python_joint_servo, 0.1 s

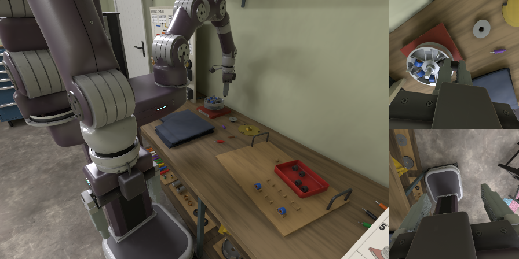R joints -3 15 26 114 0 25 3, 376 -170 236, 0 0 -100, 0 -100 0, 94. L joints 101 43 28 72 0 37 -60, -27 644 152, -1 0 -100, 65 -76 -1, 14. Torso joints 796. Base. Camera 627 -252 555, -61 60 -51, 70 72 1
right.servo_j([-0.055, 0.254, 0.462, 1.989, -0.001, 0.437, 0.056])
right.gripper.move(0.094)
left.servo_j([1.759, 0.759, 0.489, 1.248, -0.008, 0.641, -1.052])
left.gripper.move(0.014)
torso.move(0.796)
base.move(0.000, 0.000, 0.000)

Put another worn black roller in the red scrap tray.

right.servo_j([-0.055, 0.254, 0.461, 1.989, 0.001, 0.438, 0.054])
left.servo_j([1.659, 0.667, 0.550, 1.362, 0.001, 0.569, -1.046])
left.gripper.move(0.000)
